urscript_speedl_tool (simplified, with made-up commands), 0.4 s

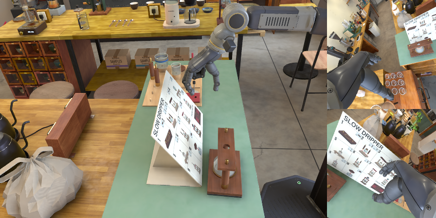R 89 489 754, 12 99 -5, -99 13 9, 60, tips 15 9 124, 23 84 125, 7 84 125, -10 40 66, -22 39 60. L 383 264 394, 0 100 0, 97 0 24, 96, tips 15 12 123, 21 -106 124, 4 -106 125, -13 -107 122, -28 -104 102. Base. Camera 1613, -5 60 80, 100 8 0

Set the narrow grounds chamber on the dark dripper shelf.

right: speedl(in_tool([-0.234, 0.066, -0.027, -0.08, -0.02, -0.09]), a=5)
right: rq_move(96)
right: set_thumb([0.000, 0.000, 0.000])
right: set_index([0.000, 0.000, 0.000])
right: set_middle([0.000, 0.000, 0.000])
right: set_ring([0.000, 0.000, 0.000])
right: set_little([0.000, 0.000, 0.000])
left: speedl(in_tool([0.000, 0.000, 0.000, 0.00, 0.00, 0.00]), a=5)
left: rq_move(0)
left: set_thumb([0.000, 0.000, 0.000])
left: set_index([0.000, 0.000, 0.000])
left: set_middle([0.000, 0.000, 0.000])
left: set_ring([0.000, 0.000, 0.000])
left: set_little([0.000, 0.000, 0.000])
set_base([0.000, 0.000, 0.000])
